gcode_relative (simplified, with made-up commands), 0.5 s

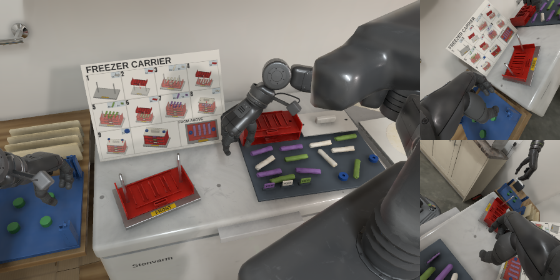R 447 -160 146, 3 -1 -100, 8 100 -1, 30, tips 15 15 125, 15 76 125, 6 44 74, -10 40 66, -21 39 60. L 514 282 193, 0 -1 -100, -68 73 -1, 31, tips 15 -24 124, 23 -70 125, 6 -70 125, -10 -40 66, -21 -39 60. Base. Camera -43 246 782, 61 -39 -69, -54 -84 0

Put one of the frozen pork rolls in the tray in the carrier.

T1 G91 G1 X-39.8 Y-104.6 Z-21.5 A-0.1 B-3.8 C-0.5 S14.1
T1 M100 (thumb) 0.4 7.1 -0.5
T1 M100 (index) 0.7 -5.7 -0.4
T2 G91 G1 X0.0 Y-0.4 Z0.1 A0.0 B0.0 C0.0 S31.5
